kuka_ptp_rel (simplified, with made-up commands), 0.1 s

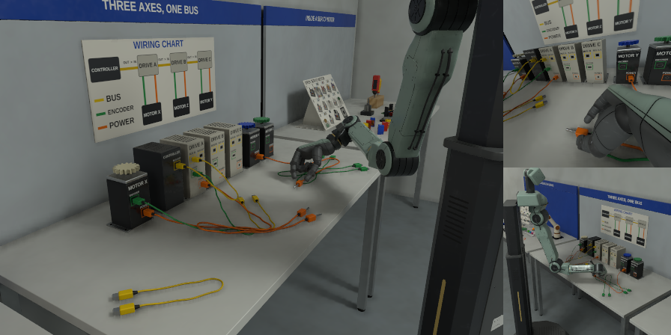R joints 21 11 87 55 -98 -29, 525 46 33, -35 58 -74, 86 52 0, 15, tips 19 32 148, 20 80 150, 8 52 89, -13 48 80. Torso joints 674. Base. Camera -560 838 521, 83 -45 -32, -48 -88 0

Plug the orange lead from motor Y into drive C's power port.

PTP_REL {A1 -0.07, A2 -0.11, A3 -0.60, A4 -0.08, A5 0.47, A6 -0.56}
GRIP(14.1)
